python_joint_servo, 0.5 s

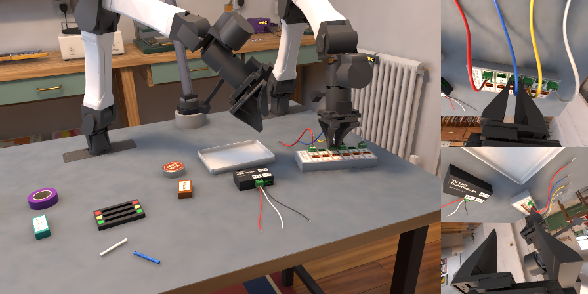R joints 42 12 100 22 81 0, 389 35 129, 42 60 -69, -75 65 10, 75. L joints 13 23 94 50 88 -10, 430 213 41, 20 -9 -98, 39 92 0, 15. Camera 1099 -375 431, -84 36 -41, 42 91 -5
right.servo_j([0.739, 0.211, 1.738, 0.390, 1.412, -0.007])
right.gripper.move(0.075)
left.servo_j([0.233, 0.405, 1.640, 0.878, 1.534, -0.169])
left.gripper.move(0.015)

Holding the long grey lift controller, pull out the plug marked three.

right.servo_j([0.819, 0.430, 1.587, 0.262, 1.314, -0.220])
left.servo_j([0.233, 0.405, 1.640, 0.878, 1.531, -0.181])
left.gripper.move(0.004)
